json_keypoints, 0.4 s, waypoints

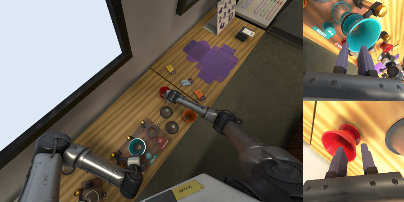R 515 -273 105, 39 -10 -92, -89 23 -40, 30. L 184 78 267, 39 -12 -91, 88 -25 41, 21. Base. Head -20 69. Camera 212 -19 963, 34 -12 -93, -34 -94 0
{"right": {"points": [468.9, -260.9, 215.3, 537.7, -278.8, 115.3, 493.0, -267.3, 95.2]}, "left": {"points": [136.9, 91.6, 376.3, 202.3, 72.7, 275.4, 166.1, 82.8, 258.4]}, "base": [0.0, 0.0, 0.000], "head": [-0.350, 1.200]}

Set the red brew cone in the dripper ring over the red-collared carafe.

{"right": {"points": [485.8, -249.9, 187.7, 550.9, -266.8, 86.1, 513.4, -257.2, 69.3]}, "left": {"points": [137.2, 91.7, 376.4, 202.5, 72.8, 275.4, 166.3, 83.0, 258.5]}, "base": [0.0, 0.1, 0.000], "head": [-0.348, 1.200]}
